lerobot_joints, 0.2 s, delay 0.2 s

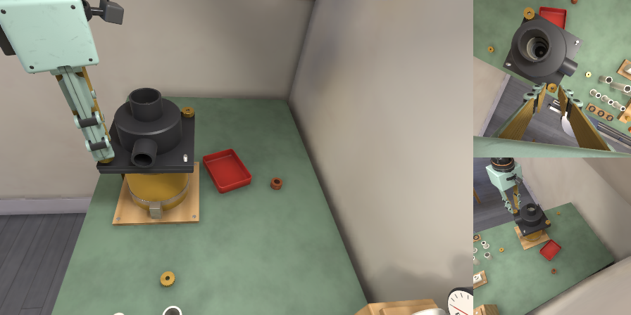R joints 34 33 109 -1 35 37, 631 -407 247, 2 -2 -100, -94 -34 -1, 35. Torso joints 166. Camera 250 -584 581, 70 -14 -70, -10 -99 9
{"j1.pos": 33.9, "j2.pos": 33.3, "j3.pos": 109.4, "j4.pos": -0.9, "j5.pos": 35.5, "j6.pos": 36.8, "grip.pos": 20, "t1.pos": 165.5}

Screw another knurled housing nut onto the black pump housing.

{"j1.pos": 33.9, "j2.pos": 33.1, "j3.pos": 109.8, "j4.pos": -0.9, "j5.pos": 34.8, "j6.pos": -2.2, "grip.pos": 20, "t1.pos": 165.6}
